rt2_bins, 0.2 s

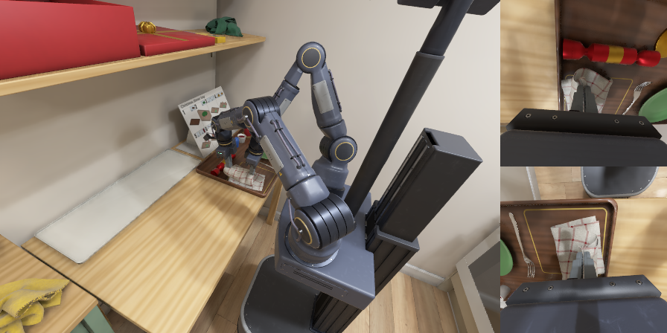R 377 -168 841, 6 -11 -99, -5 99 -11, 3. L 493 -163 841, -15 -13 -98, 3 -99 13, 2. Base. Camera 124 631 1472, 26 -77 -58, -91 -39 11

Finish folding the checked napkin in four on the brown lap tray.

0 127 127 131 126 128 126 247 127 126 131 126 128 128 248 128 128 128
